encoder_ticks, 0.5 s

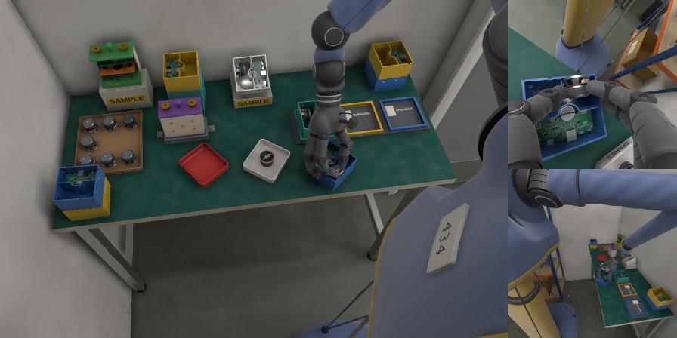R joints 55 91 -108 118 -43 15 52, 259 -462 60, -21 56 -80, 62 71 34, 41, tips 0 -50 176, 15 1 170, -15 27 178. Torso joints 893. Base. Camera 286 126 980, 15 -50 -85, -96 -27 -1
2678,3084,823,3391,1555,2223,2644,41,0,-50,176,15,1,170,-15,27,178,893,0,0,2048

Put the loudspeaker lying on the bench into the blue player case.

2679,3084,823,3391,1556,2223,2644,55,0,-66,176,15,-3,171,-15,27,178,893,0,0,2048
